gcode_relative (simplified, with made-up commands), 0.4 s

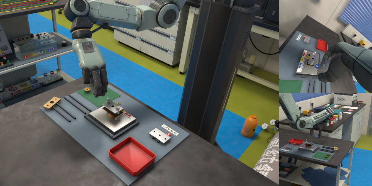R 616 -43 147, -1 0 -100, 31 95 0, 63, tips 19 15 149, 31 97 150, 8 97 150, -14 51 68. Base. Camera 1066 585 641, -61 -57 -56, -71 70 8

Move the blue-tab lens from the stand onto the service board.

G91 G1 X46.9 Y-65.4 Z-27.6 A0.1 B0.3 C-25.9 S48.2
